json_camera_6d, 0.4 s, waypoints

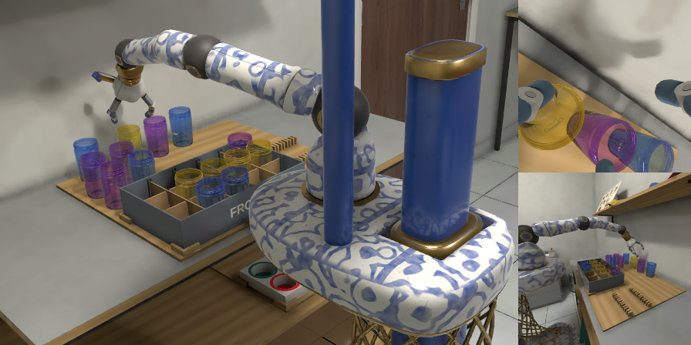R -372 -183 1890, -18 47 86, 65 -60 46, 92, tips 0 -54 147, 47 27 147, -47 27 147. Base. Camera 803, -5 -90 -43
{"arm": {"position": [-0.372, -0.183, 1.890], "rotation": [-0.740, -0.642, 0.199, 0.649, -0.605, 0.462], "gripper": 0.092, "thumb": [0.000, -0.054, 0.147], "index": [0.047, 0.027, 0.147], "middle": [-0.047, 0.027, 0.147]}, "base": [0.000, 0.000, 0.000]}

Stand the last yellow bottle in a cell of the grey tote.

{"arm": {"position": [-0.372, -0.182, 1.890], "rotation": [-0.741, -0.642, 0.199, 0.648, -0.605, 0.462], "gripper": 0.092, "thumb": [0.000, -0.054, 0.147], "index": [0.047, 0.027, 0.147], "middle": [-0.047, 0.027, 0.147]}, "base": [0.000, 0.007, 0.000]}
